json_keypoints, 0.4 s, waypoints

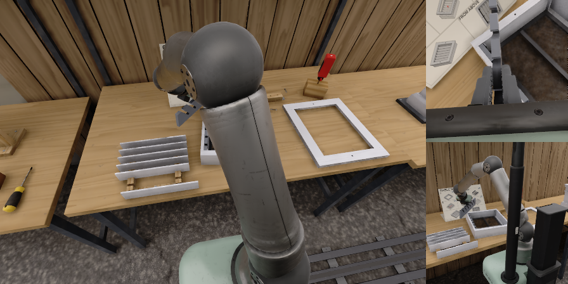R 635 86 215, 54 -45 -71, -69 -72 -7, 11. Base. Camera 7 138 696, 62 -10 -78, -17 -99 0
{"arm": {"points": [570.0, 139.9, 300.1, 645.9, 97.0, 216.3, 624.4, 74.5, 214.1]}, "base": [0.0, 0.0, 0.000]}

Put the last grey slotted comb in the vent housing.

{"arm": {"points": [513.3, -37.0, 299.9, 594.2, -61.9, 214.2, 585.6, -80.1, 213.7]}, "base": [0.0, -0.1, 0.000]}
